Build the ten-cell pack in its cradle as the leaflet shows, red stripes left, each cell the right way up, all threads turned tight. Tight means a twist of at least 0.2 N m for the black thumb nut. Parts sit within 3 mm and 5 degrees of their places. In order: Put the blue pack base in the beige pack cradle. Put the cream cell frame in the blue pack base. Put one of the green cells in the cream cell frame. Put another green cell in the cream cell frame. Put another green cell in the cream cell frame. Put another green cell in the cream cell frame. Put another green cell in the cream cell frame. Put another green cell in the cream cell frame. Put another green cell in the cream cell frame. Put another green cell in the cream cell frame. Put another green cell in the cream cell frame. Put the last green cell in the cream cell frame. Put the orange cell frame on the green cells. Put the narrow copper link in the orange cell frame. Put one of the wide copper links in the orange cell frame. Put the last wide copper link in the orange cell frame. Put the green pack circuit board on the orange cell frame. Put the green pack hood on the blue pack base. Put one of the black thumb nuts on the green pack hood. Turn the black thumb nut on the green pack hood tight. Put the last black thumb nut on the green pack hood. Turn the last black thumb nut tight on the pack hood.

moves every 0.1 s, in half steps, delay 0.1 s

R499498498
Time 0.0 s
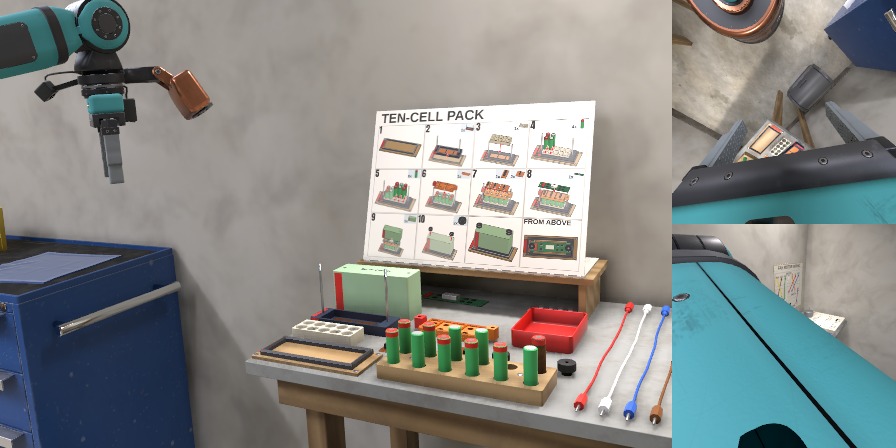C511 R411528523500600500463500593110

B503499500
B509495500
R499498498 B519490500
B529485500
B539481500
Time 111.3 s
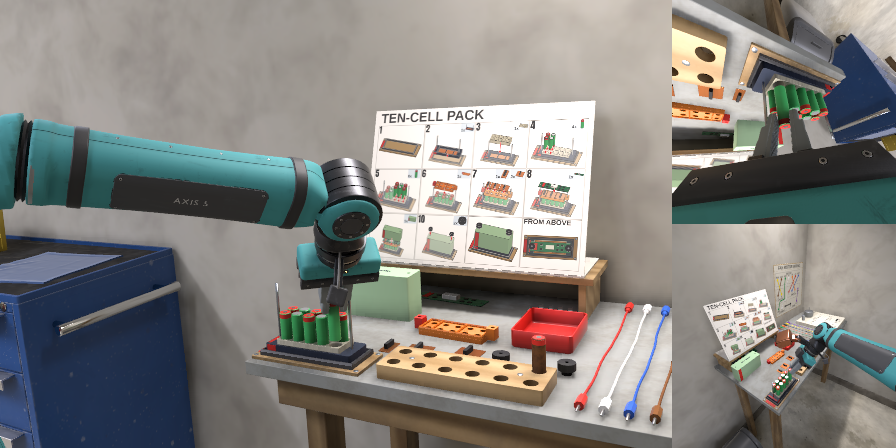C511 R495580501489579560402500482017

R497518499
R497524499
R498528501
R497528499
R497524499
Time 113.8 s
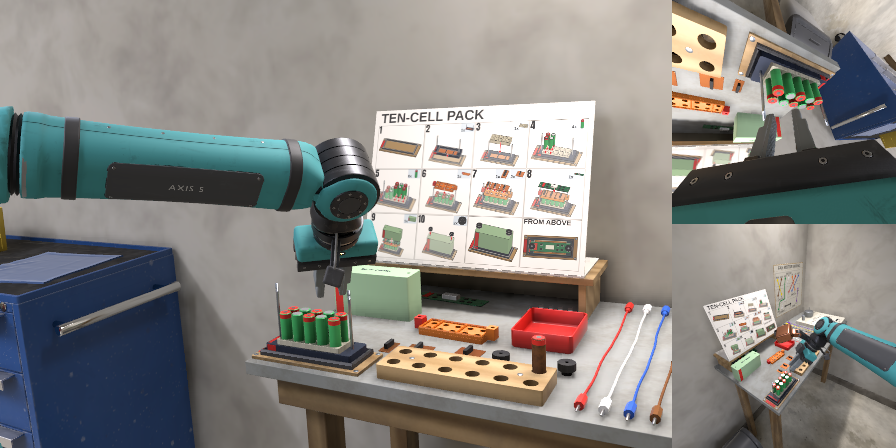C511 R494571501489579561402500482023

R521444505500490500500
R540466510498482501500
R564482516499472503500
R582492520499466503503
R601500524501460504500
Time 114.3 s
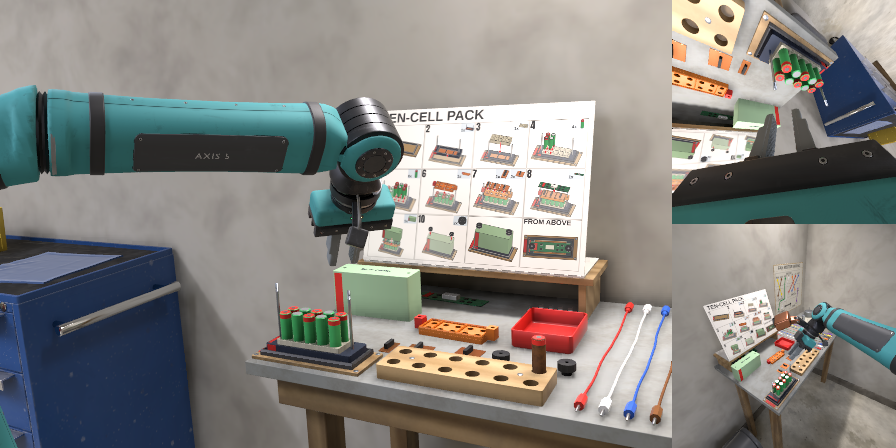C511 R501562503483579558404499473023

R615506527501458504500
R625514530504458505500
R630520532507460506500
R630530532507460506500
R630538532509460507500
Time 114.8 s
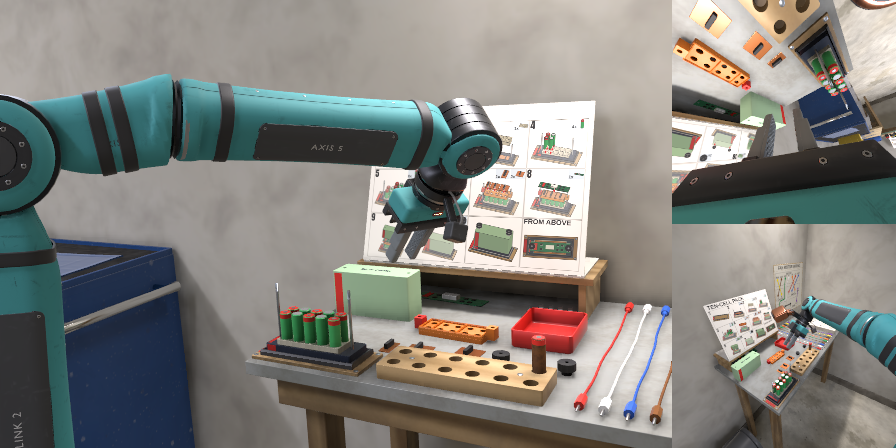C511 R524564509465577553415497447026

R625550532509460507500
R620562529511462507503
R608576526514462508500
R594590522514464508500
R573598517511472507500
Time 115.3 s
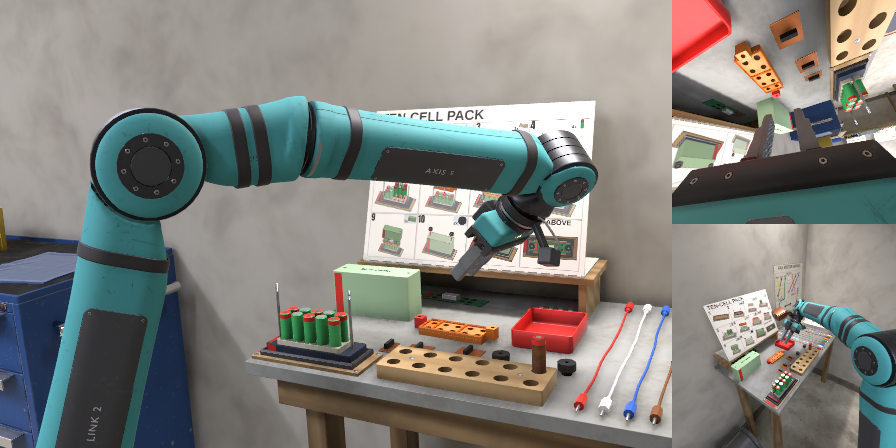C511 R548575515448572546432498426029

R550600513508480505500
R528582506
R511560502503494501500
R504532500
R500514500
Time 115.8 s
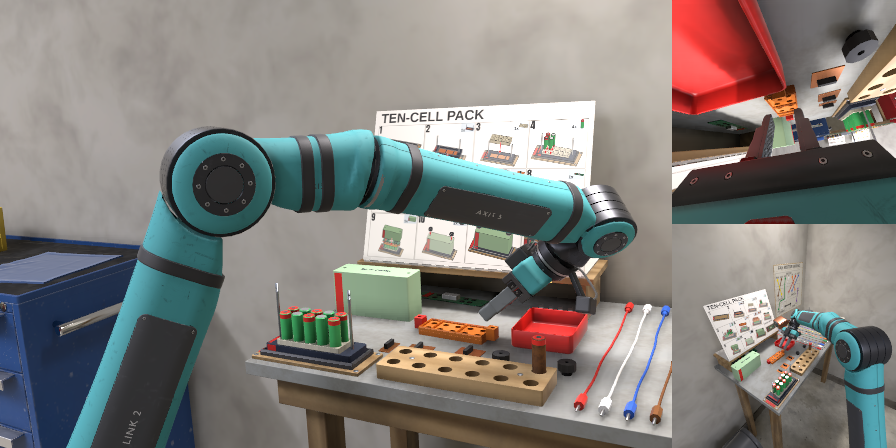C511 R557593517440568543441500419029

hold
hold
hold
R497504499
R497512499
R497520499
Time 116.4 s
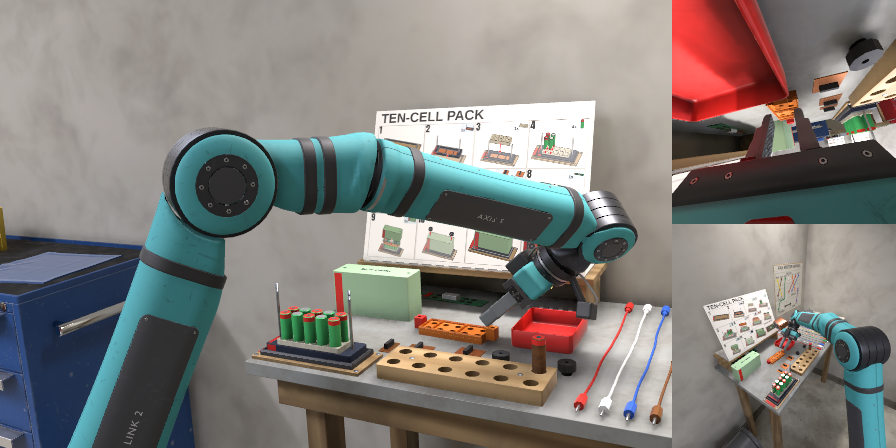C511 R557594517441568543442500419029

R498526501
R498528501
R498526501
R497516499
R497508499
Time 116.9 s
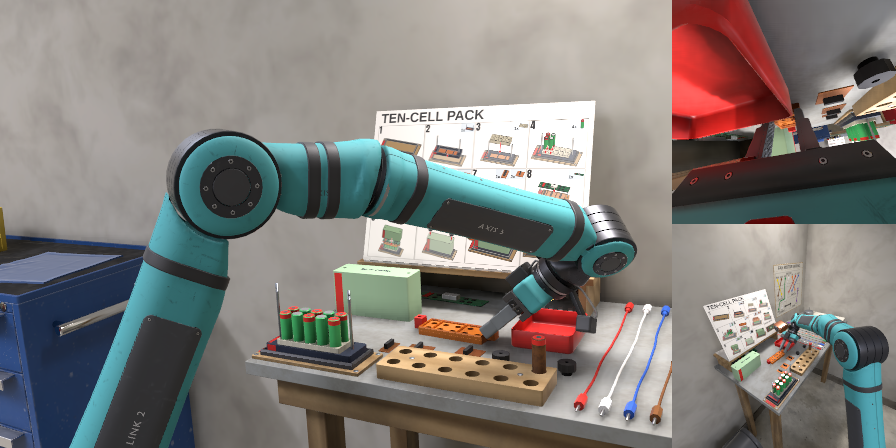C511 R557599517441568543441500419029

hold
hold
R498498501500500500481
hold
hold
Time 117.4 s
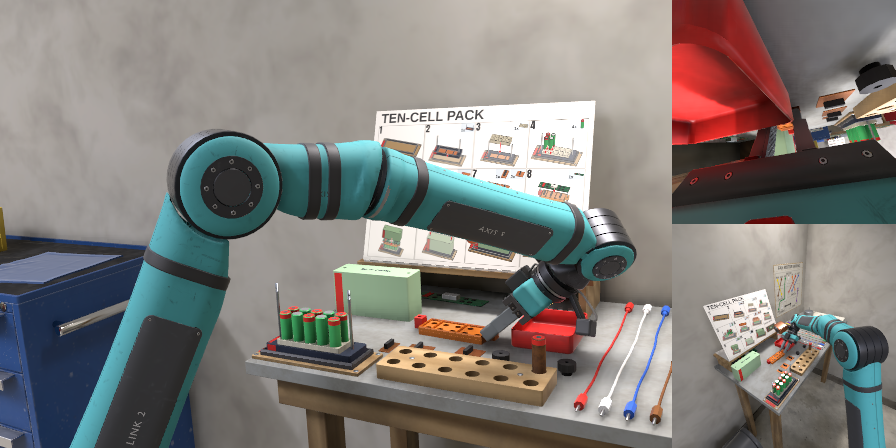C511 R557600517441568543441500419017

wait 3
R499484498
R497472499500502500500
R497456499497510497500
R496452501493518494500
R495456504491528493500
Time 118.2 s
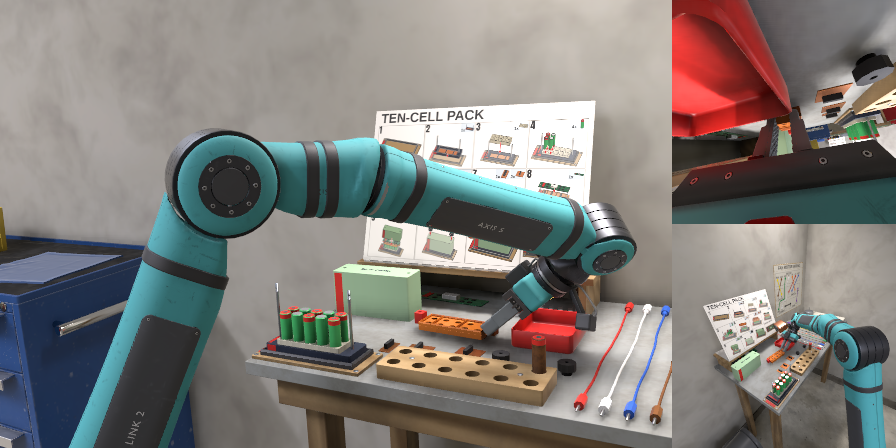C511 R557597517441568543440500420017

R494468507491534493500
R494478507491538493500
R494484507491540493500
R495490508493540492500
R493492511493542494500
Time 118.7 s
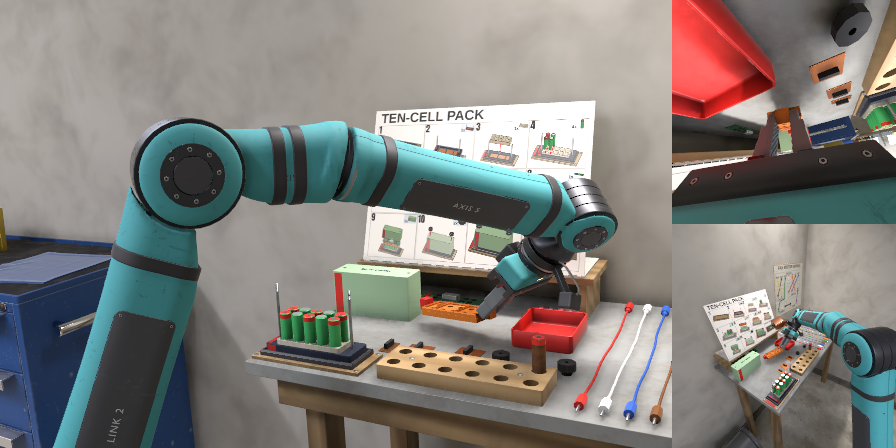C511 R556591518455574550424498435017

R493498511495542493500
R494498513498542494500
R493502515498540494500
R494502517500540496500
R493506522501542497500
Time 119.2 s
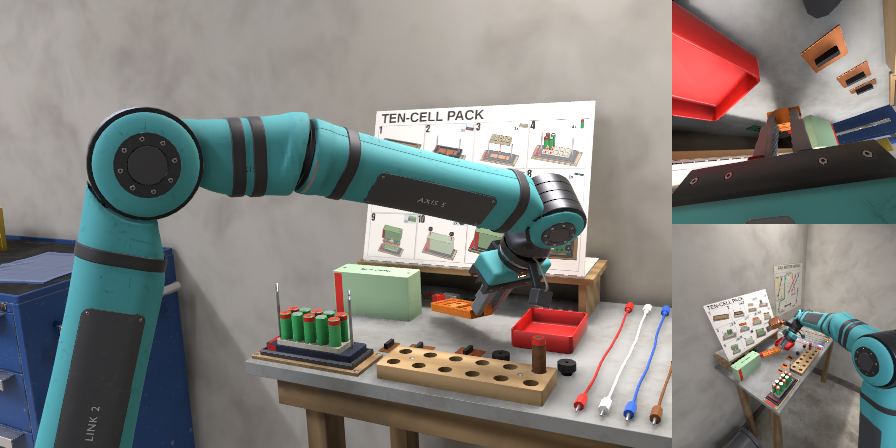C511 R555591521473577557409499458017

R494506524503542497500
R497508527506542498500
R498508529507540497500
R499510530508540499500
R500510534510540498500
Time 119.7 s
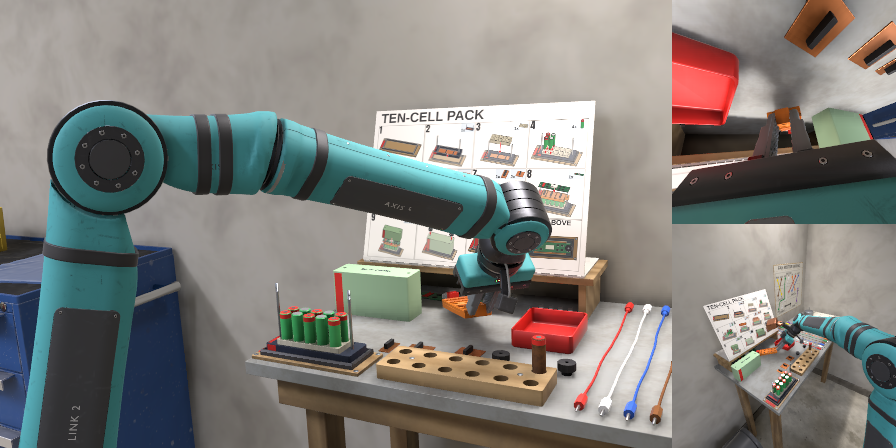C511 R555593526493576565401501488017

R502510540512540498500
R505512547513540500500
R509514559513536500500
R510514567513532500500
R510512565511522500500
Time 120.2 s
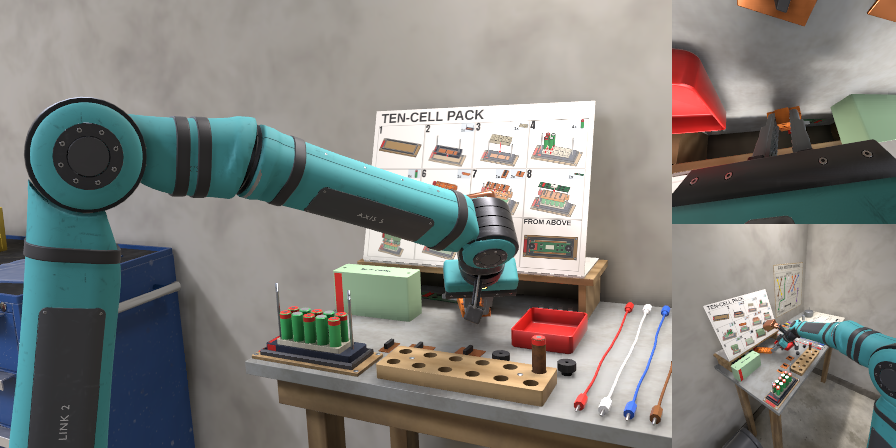C511 R555595534509571569401501512017

R510508554506514500500
R506502534
R503500518
hold
hold
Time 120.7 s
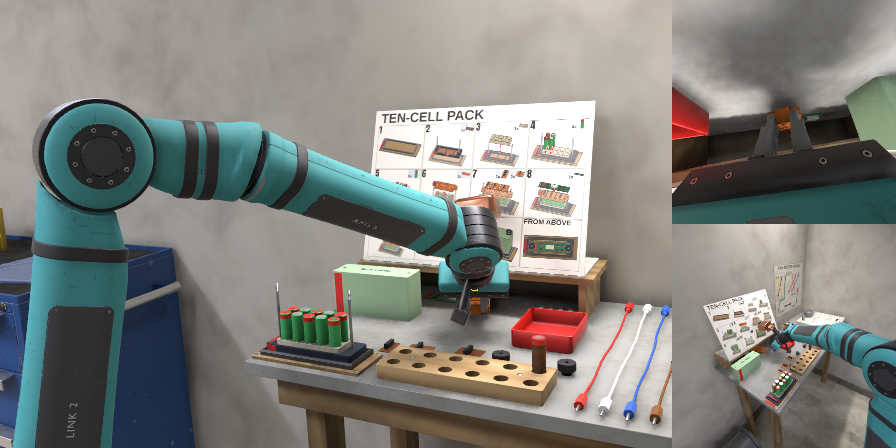C511 R557597544516569571403500522017

hold
hold
R500500504
R500502511
R494504517
R487504518
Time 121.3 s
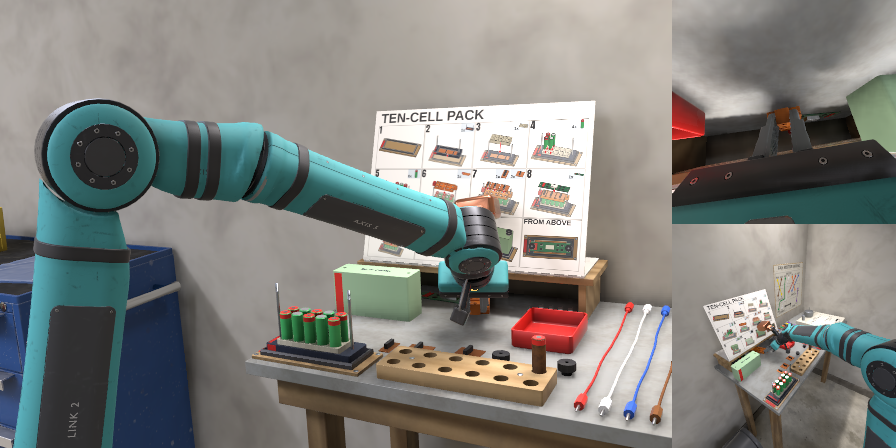C511 R557598546516569571403500522017

R483502513502494499500
R482498504502488499500
R484498497502482499500
R485496493500478500500
R487496488500480500500
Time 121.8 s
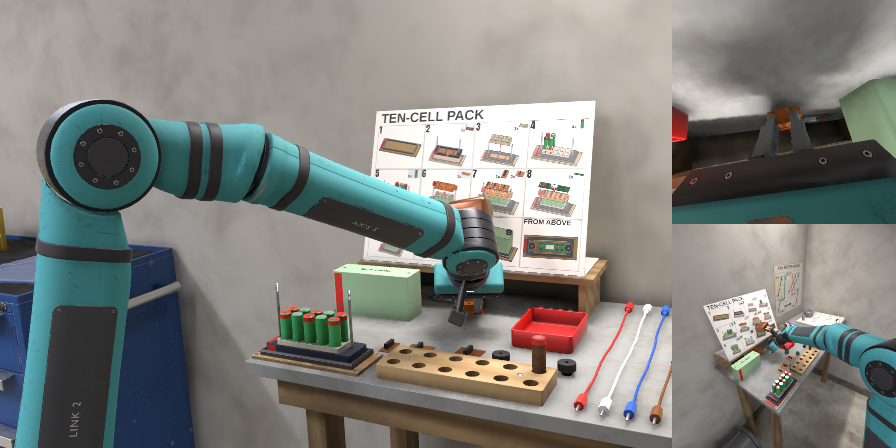C511 R554599547512568572401500516017

R491494482501484502500
R493492471
R495488459
R494484445500498500500
R494480434
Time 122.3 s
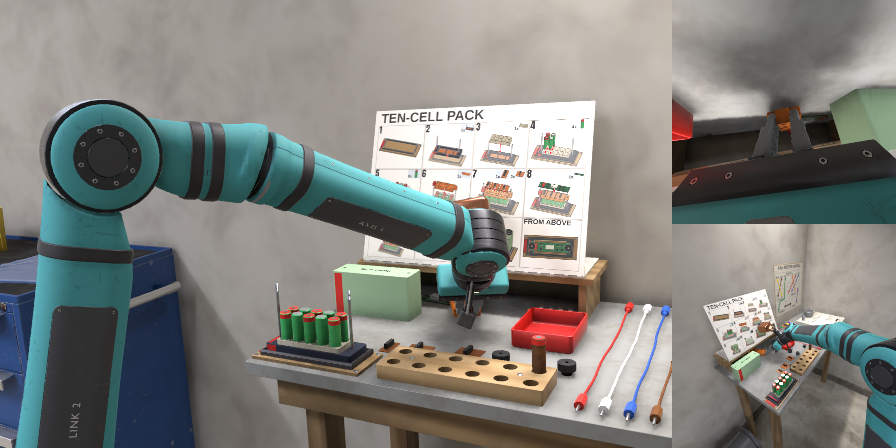C511 R553598542505568573400499508017

R495478425
R494480423
R494480423
R493482430
R494484445
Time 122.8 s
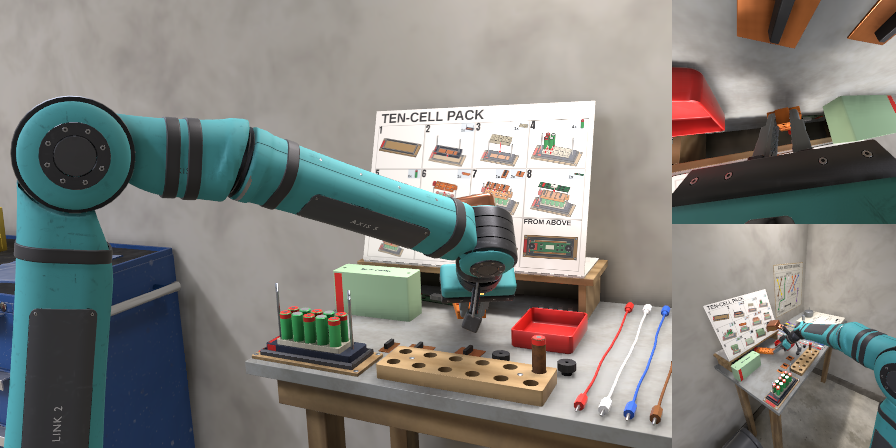C511 R552594528505568573400500507017

R496488461
R498492477
hold
R498496494
hold
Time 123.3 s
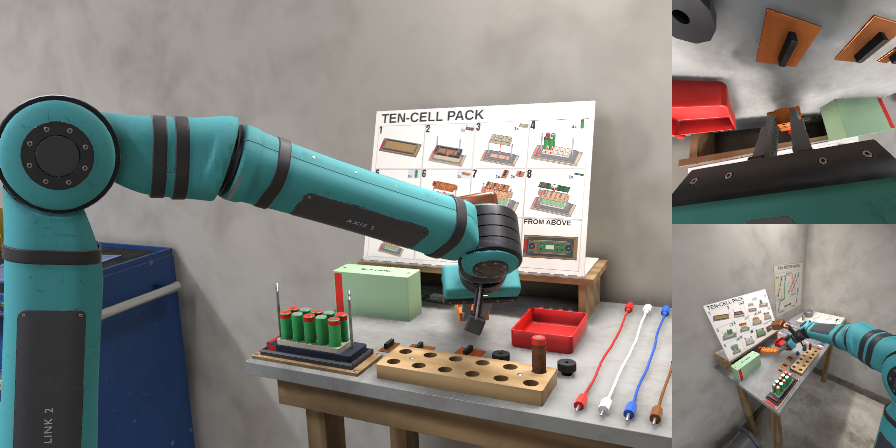C511 R552593522505568573400500507017

R497496499
hold
R500496500
R500484500
R497466499
R497432499
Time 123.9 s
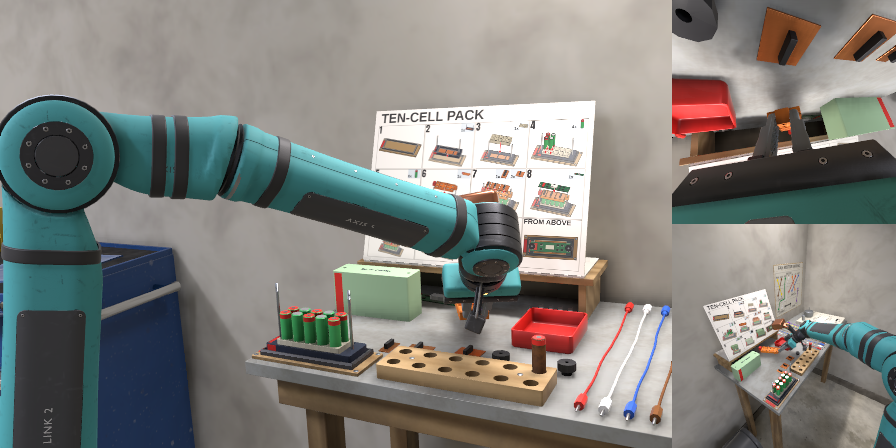C511 R552591522505568573400499508017

R497400499
R497376499
R498364501
R498374501
R497394499
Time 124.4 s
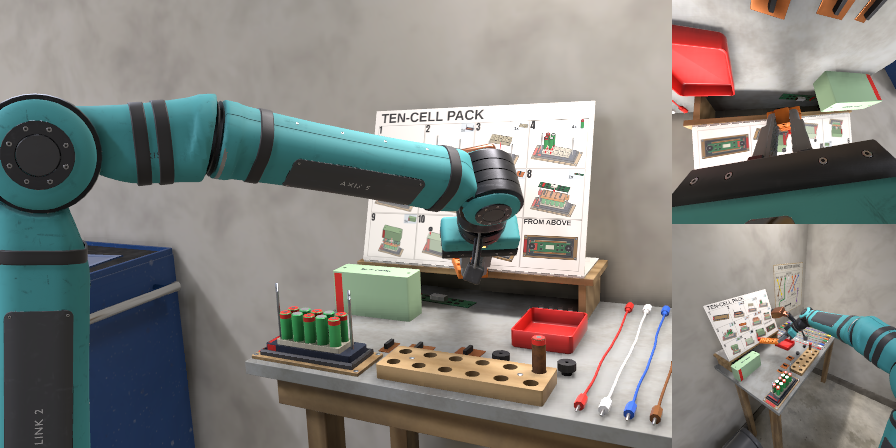C511 R552569522505568573400500507017

R497426499497492499500
R495454498493482498500
R493476498490472497500
R490488497489466498500
R489496498489462498500
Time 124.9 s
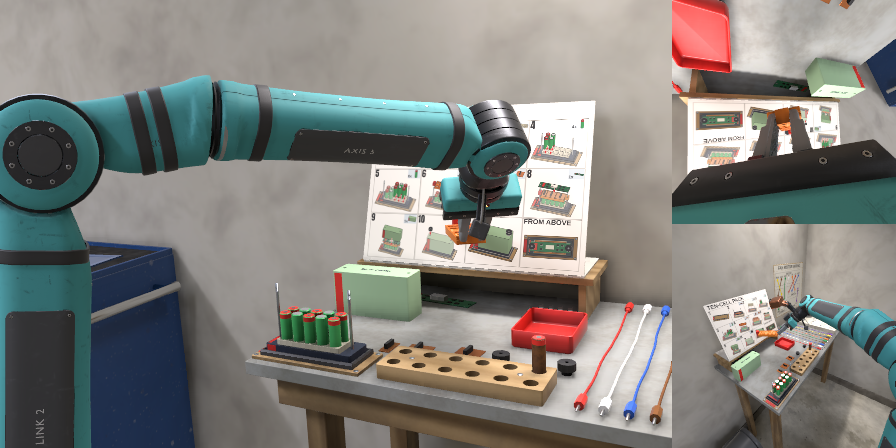C511 R552560521499571570400501498017

R488498496489460498500
R488504496491458499500
R488506496494458500500
R486510497494458502500
R486514497496458501500
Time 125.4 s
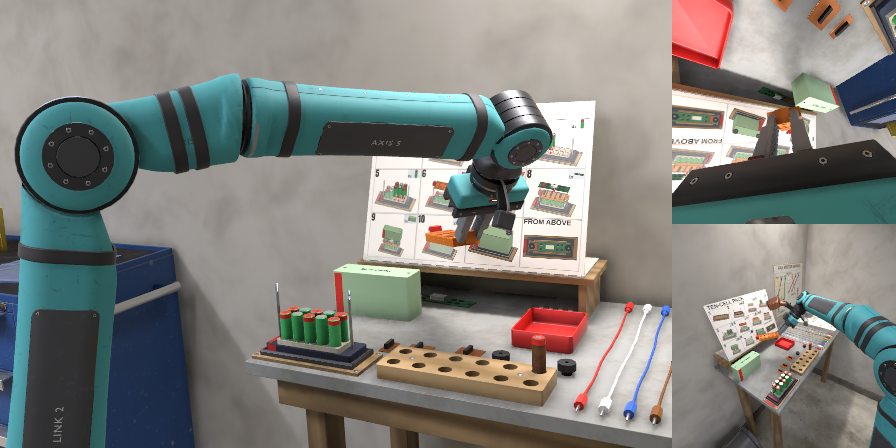C511 R549561521480576562405501468017

R486516497496458501500
R488522496499456503500
R488526496500456504500
R488530496502458506500
R488538496505458507500
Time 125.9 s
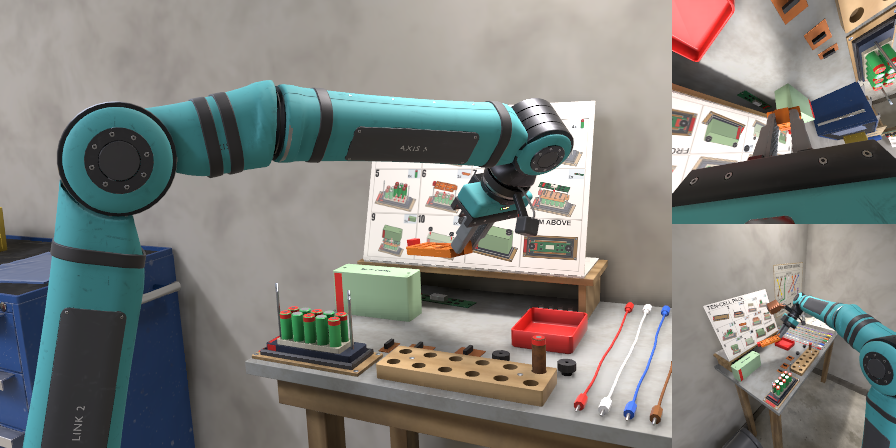C511 R547566520462576553418499442017

R488542496505458507500
R488550496507458508500
R489556498507460508500
R488572496510462509500
R490588495510464509500
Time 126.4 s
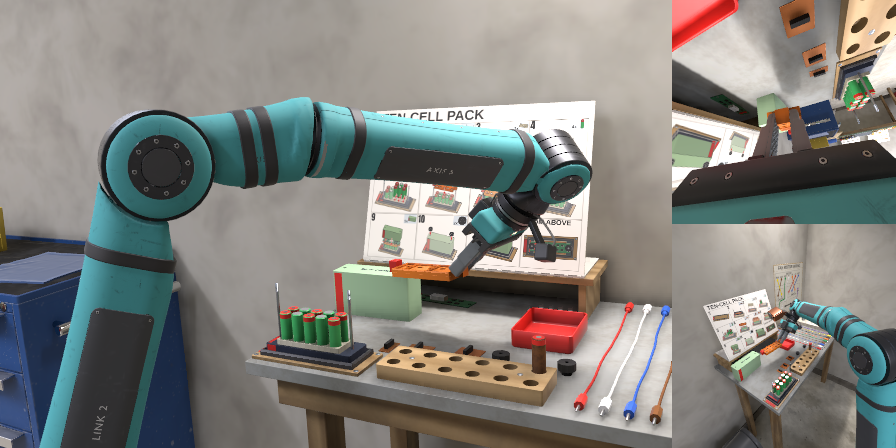C511 R545575520446572544436499424017

R492606497507472508500
R495612498504482505500
R496598500503490503500
R497574499
R497544499500498500500
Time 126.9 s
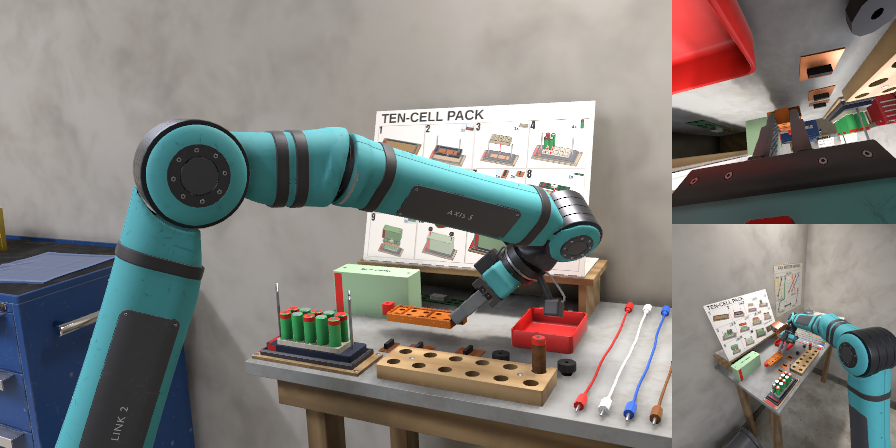C511 R544595519437568538448500414017

R499526498
hold
R497506499
R497502499
hold
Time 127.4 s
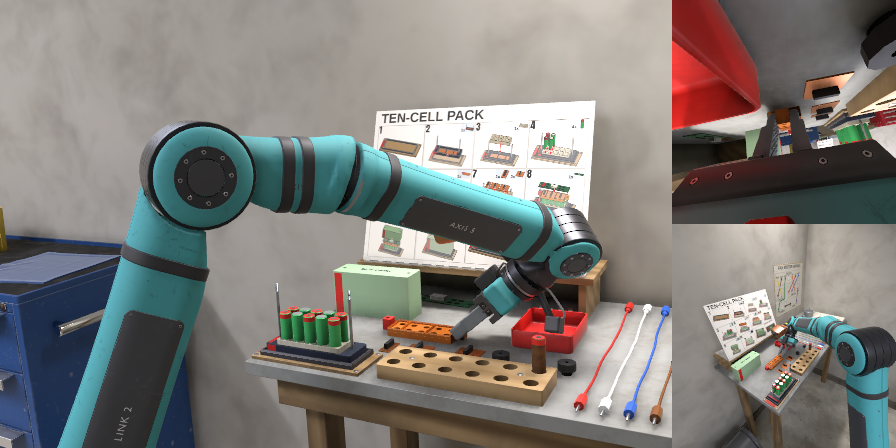C511 R544600519437568538449500414017

hold
hold
R500498500500500500511
hold
hold
hold
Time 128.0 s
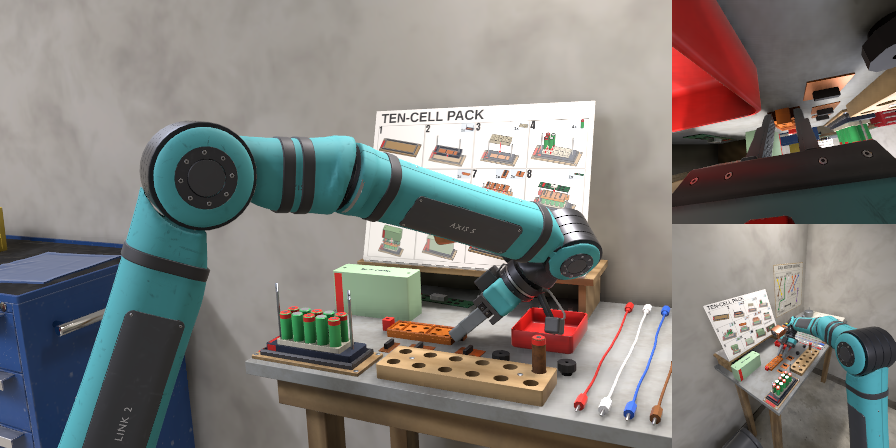C511 R544600519437568538449500414028

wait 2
R496484500499500498500
R494472500498500494505
R489462504492500484500
R484462508484500474506
R477468513478500464500
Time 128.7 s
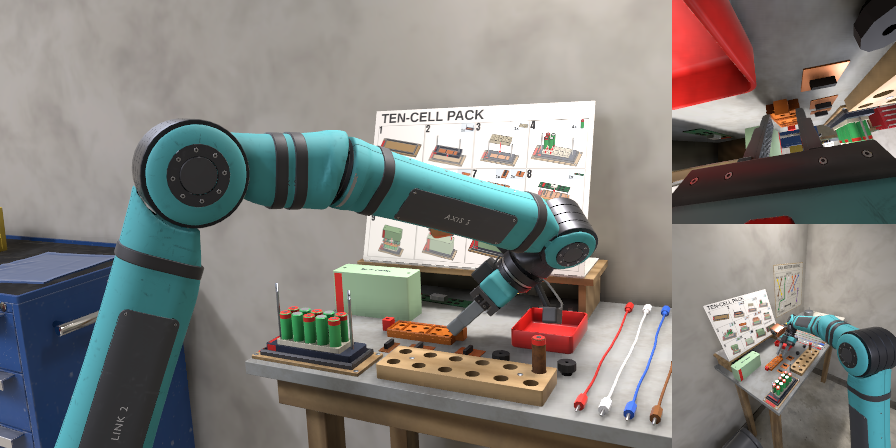C511 R543596520441573535449500414039

R471474515476500458505
R468482516475500456500
R467486519474500454505
R465492520472500455500
R467494519472500455505
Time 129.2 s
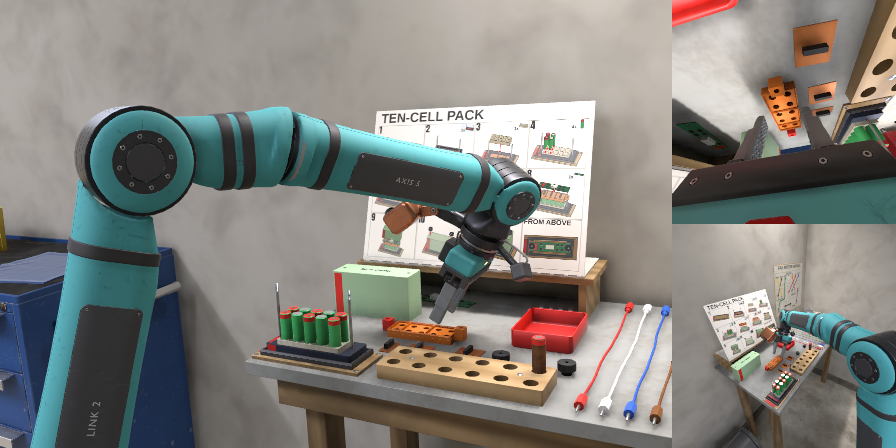C511 R538593523463590522449500414049

R468500516472500455500
R471502515475500456504
R475508514476498458500
R479512512480498463500
R486518508486500473500
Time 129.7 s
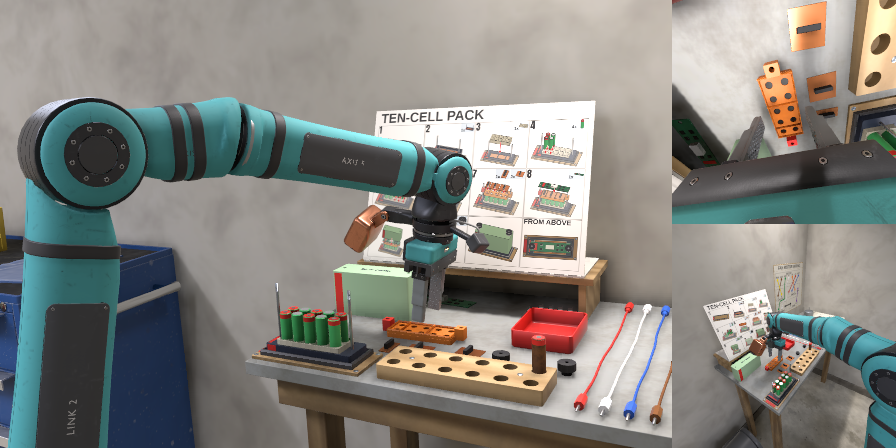C511 R532594526493600503449500414058

R493524503492500486500
R497520499
hold
hold
hold
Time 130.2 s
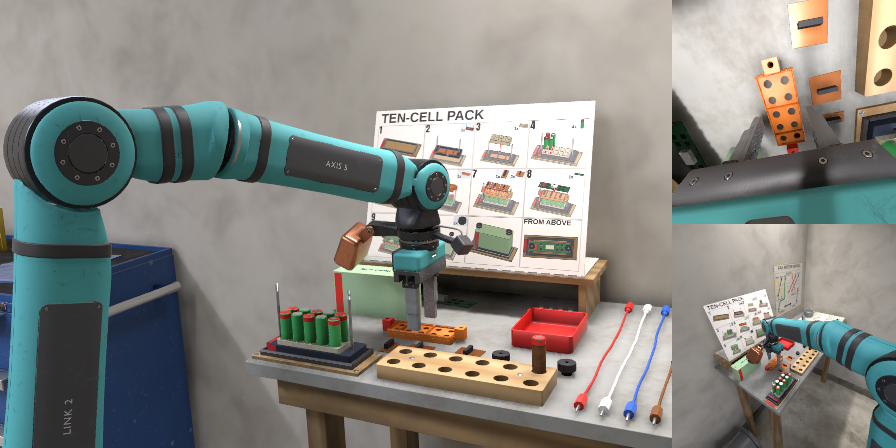C511 R531598527500600500449500414058

hold
R499500498
R499506498
R499512498
R499518498
R499520498
R499520498
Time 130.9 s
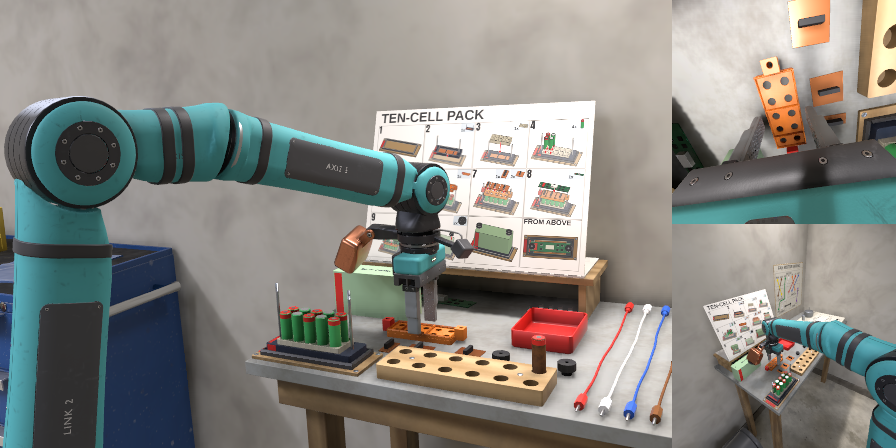C511 R531600527500600500449500414058

R499514498
hold
hold
hold
R497498499500500500485
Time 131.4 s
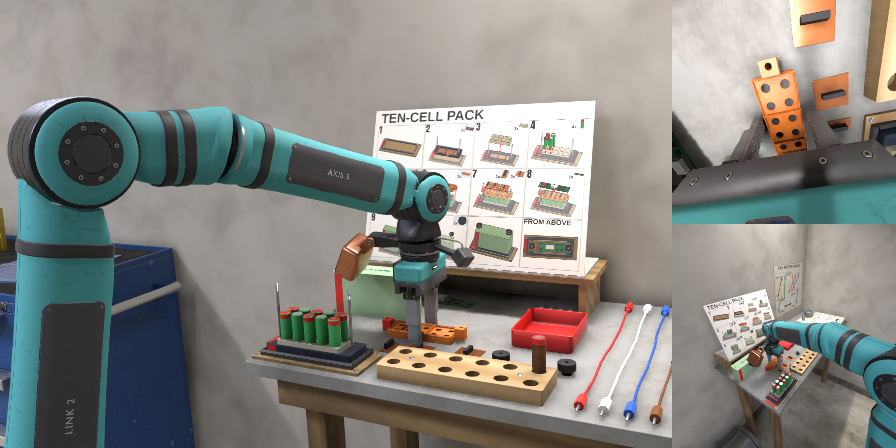C511 R531602527500600500449500414058

hold
hold
R499498498500500500492
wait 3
R499486498
R497472497
R494444496
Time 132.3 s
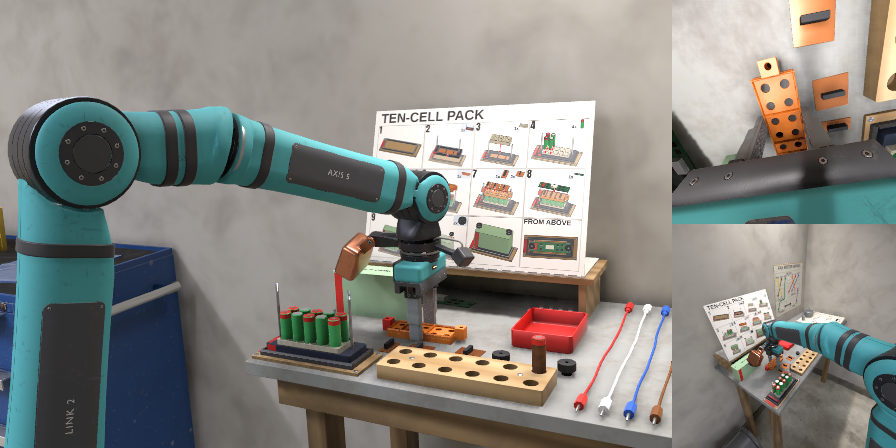C511 R531602527500600500449500414047

R487420494
R470398490
R452388482
R430390473
R412400465
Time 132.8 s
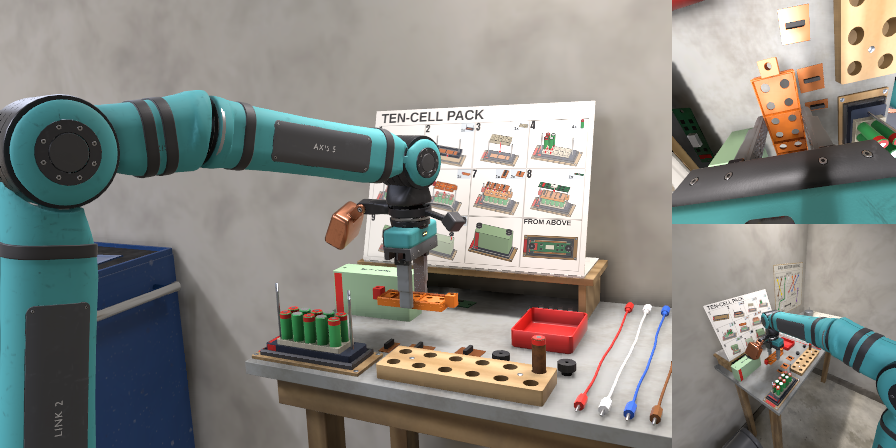C511 R527585525500600500449500414047

R395418460
R384434458
R377450457
R373462454
R378478454
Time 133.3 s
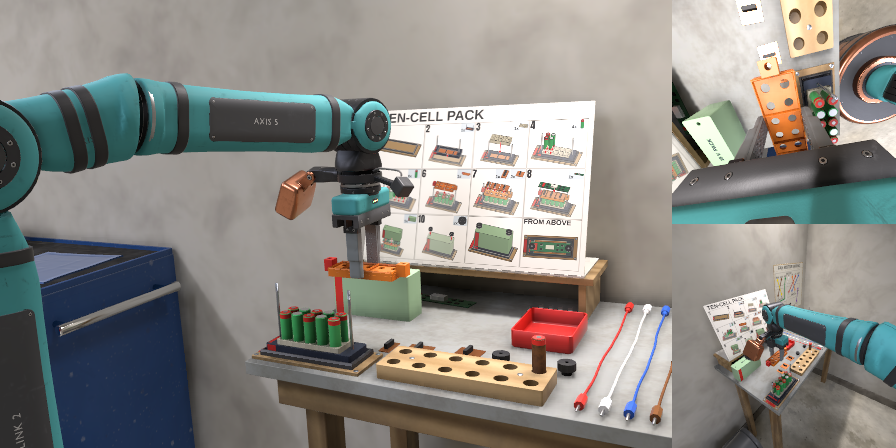C511 R506571518500600500449500414047

R386490458
R413500467
R438506476
R465508487
R483504494
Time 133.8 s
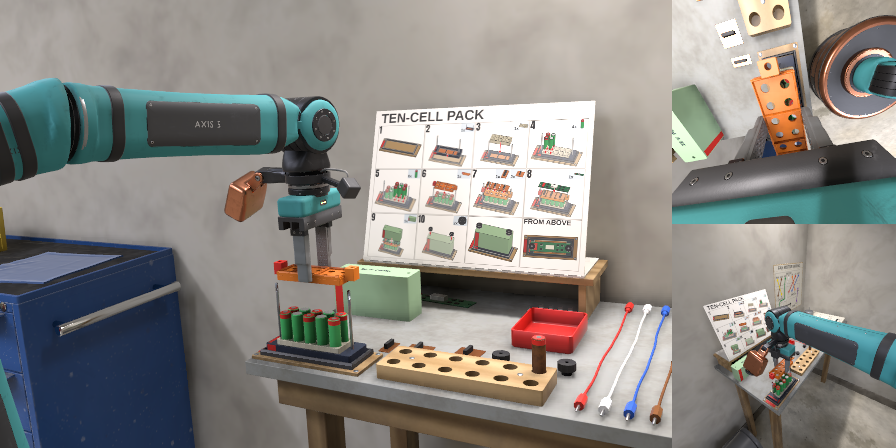C511 R488570511500600500449500414047

hold
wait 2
R497502499
R497506499
R497512499
R497516499
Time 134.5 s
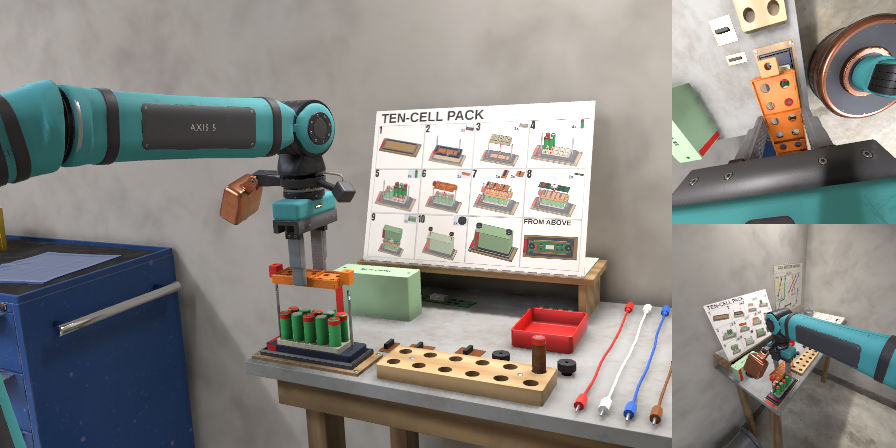C511 R486571510500600500449500414047

R499518498
R499522498
R499528498
R497534499
R497538499
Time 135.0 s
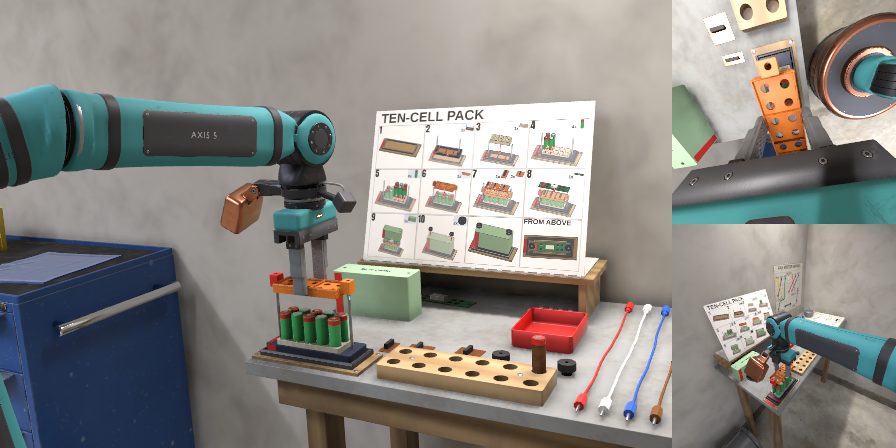C511 R486576510500600500449500414047

R497540499
R499536498
R499530498
R499524498
R497518499
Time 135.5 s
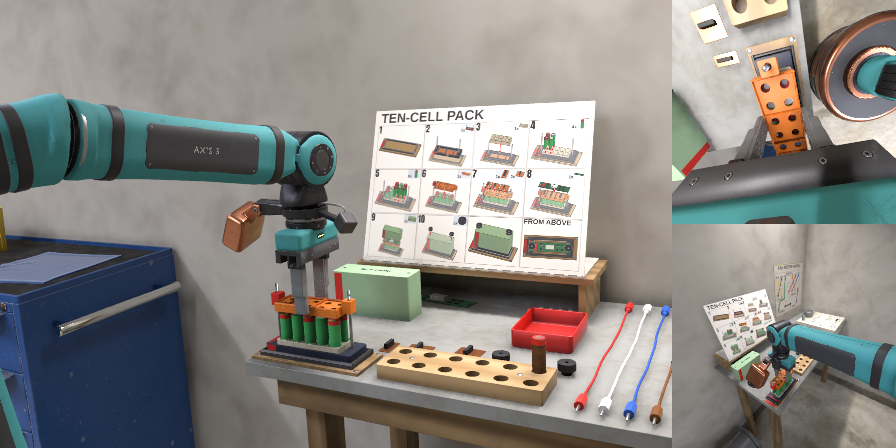C511 R486584510500600500449500414047

R497512499
hold
hold
R499500498
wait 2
R499500498500500500510
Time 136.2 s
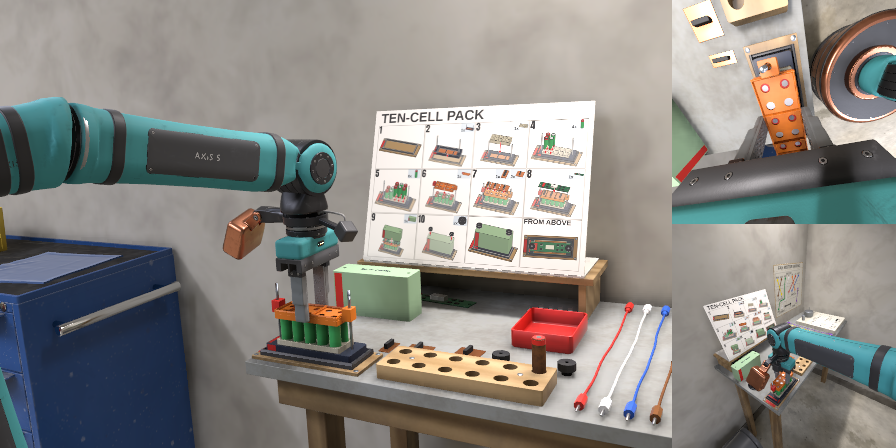C511 R486586510500600500449500414047

R499500498500500500508
hold
hold
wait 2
R497484499
R497468499
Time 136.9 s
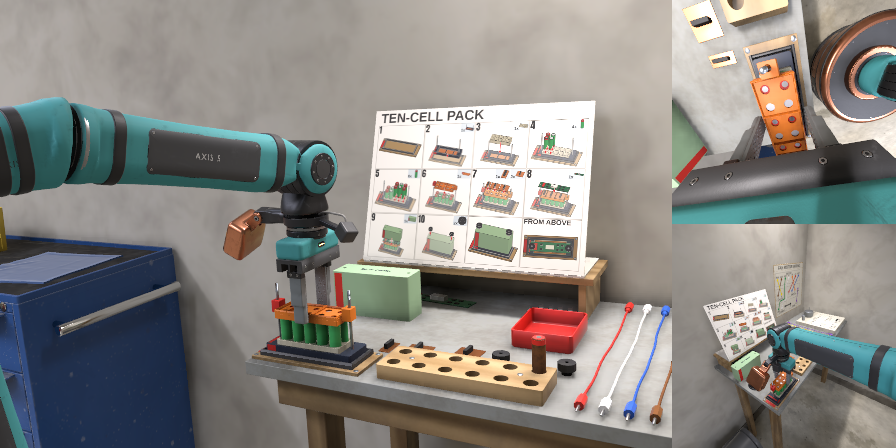C511 R486586510499600500449500414055

R497442499
R502420499500500500497
R513416501
R532424505500502500493
R566450511
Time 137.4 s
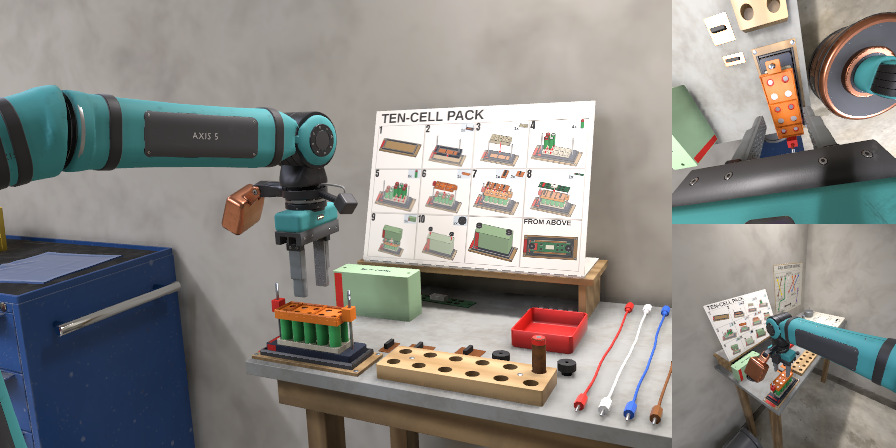C511 R487574511499600500449500414046

R596480517500502500495
R614518519499502498500
R614554519499502498496
R598584516
R580606513
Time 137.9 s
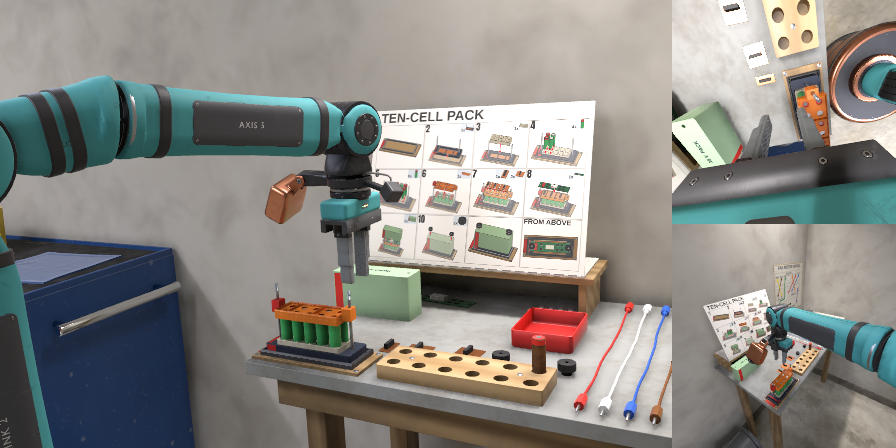C511 R506574514499600500448500415036

R554614507
R534610504
R517586500
R506560500
R501532497
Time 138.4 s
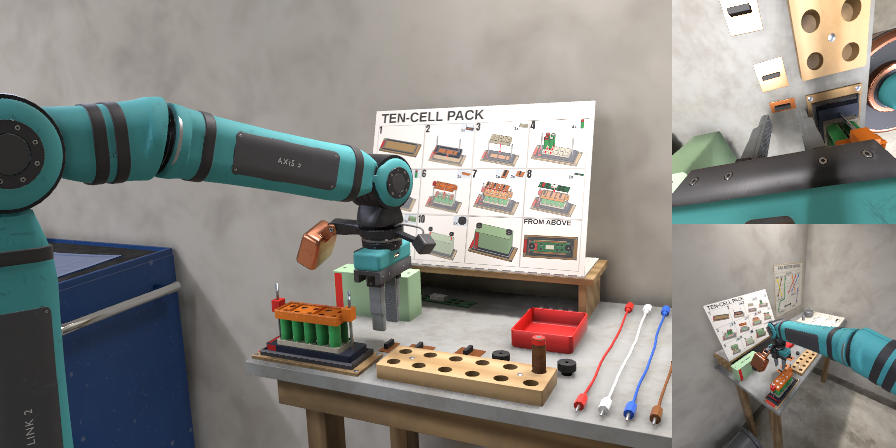C511 R516595516500600500447500415036

R499514498
R499504498
R499500498500502500500
hold
hold
